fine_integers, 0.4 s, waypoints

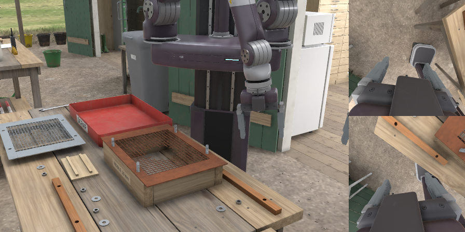R 327 189 134, 1 14 -99, -1 -99 -14, 94. L 328 455 133, 0 -13 -99, -1 -99 13, 94. Base. Camera 1310 212 532, -90 -26 -34, -27 96 0
32701,18854,13356,-29996,85,-85,9400,32776,45492,13270,30095,-74,32,9393,0,0,0

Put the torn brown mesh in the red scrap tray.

32667,18846,13360,-29995,86,-83,9400,32706,45488,13313,30096,-74,30,9393,-387,-1147,-739
